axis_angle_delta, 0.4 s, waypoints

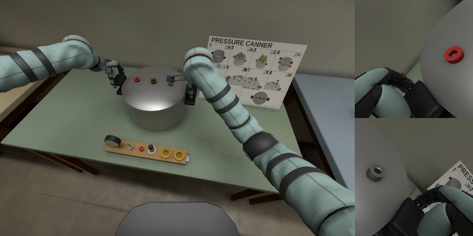R 580 -60 179, 1 0 -100, 98 -19 1, 59, tips 12 8 104, 18 79 105, 4 79 105. L 646 254 176, 0 -1 -100, -98 21 0, 59, tips 14 -2 104, 18 -74 105, 3 -74 105. Base. Head 0 45. Camera 163 1 576, 57 0 -82, 0 -100 0

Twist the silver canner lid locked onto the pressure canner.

right position: 0.0 0.0 0.1; rotation: 0.10 0.73 0.67 0.3; gripper: 8.1; thumb: 0.0 -1.5 0.0; index: 0.0 1.2 -0.1; middle: 0.0 1.2 0.0
left position: -0.1 0.1 0.2; rotation: -0.11 -0.80 -0.59 0.1; gripper: 8.0; thumb: -0.1 1.0 -0.1; index: 0.0 -1.2 0.0; middle: 0.0 -1.1 0.0
base: 0.0 0.0 0.0
